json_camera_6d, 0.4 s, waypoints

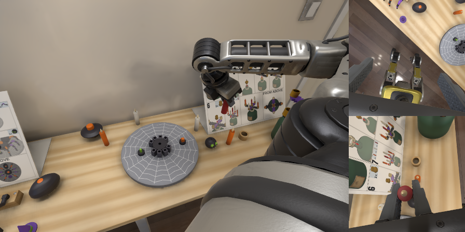R 175 -50 539, 49 42 77, 52 57 -64, 19. L -310 -56 96, 0 75 66, 67 -49 56, 110. Base. Head -48 41. Camera 1319, 0 -75 -66
{"right": {"position": [0.175, -0.050, 0.539], "rotation": [0.701, -0.711, -0.058, 0.522, 0.566, -0.639], "gripper": 0.019}, "left": {"position": [-0.310, -0.056, 0.096], "rotation": [-0.744, -0.440, 0.503, 0.668, -0.491, 0.559], "gripper": 0.110}, "base": [0.000, 0.000, 0.000], "head": [-0.838, 0.719]}

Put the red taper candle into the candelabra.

{"right": {"position": [0.315, -0.074, 0.510], "rotation": [0.807, -0.530, -0.263, 0.184, 0.647, -0.740], "gripper": 0.013}, "left": {"position": [-0.310, -0.056, 0.096], "rotation": [-0.744, -0.441, 0.502, 0.668, -0.490, 0.560], "gripper": 0.110}, "base": [0.000, 0.000, 0.000], "head": [-0.837, 0.719]}
